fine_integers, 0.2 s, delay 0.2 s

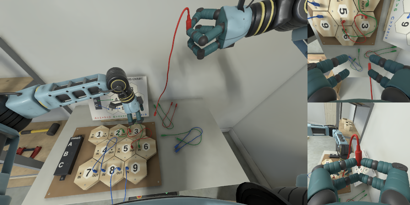R 433 -113 582, 29 91 -29, 93 -20 30, 5, tips 19 -10 107, 19 11 107, -19 5 107, -19 -5 107. L 421 37 254, 0 -23 -97, 100 0 0, 40, tips 19 28 112, 19 -28 112, -19 -28 112, -19 28 112. Base. Head -5 48. Camera 132 -8 671, 67 -6 -74, -9 -100 0
43331,-11310,58168,-15271,-15369,-14252,505,1850,-1016,10737,1857,1109,10738,-1857,527,10703,-1857,-510,10714,42074,3726,25354,20996,21022,-2412,3960,1857,2774,11225,1857,-2806,11230,-1857,-2794,11218,-1857,2809,11232,0,0,0,-868,8370

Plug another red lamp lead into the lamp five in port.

43330,-11313,58175,-15270,-15363,-14253,0,1848,-313,10262,1857,43,9947,-1857,-401,9930,-1857,433,9936,42062,3717,25358,20997,21021,-2411,3947,1857,2781,11242,1857,-2764,11270,-1857,-2805,11248,-1857,2767,11273,-9,-2,1,-866,8368
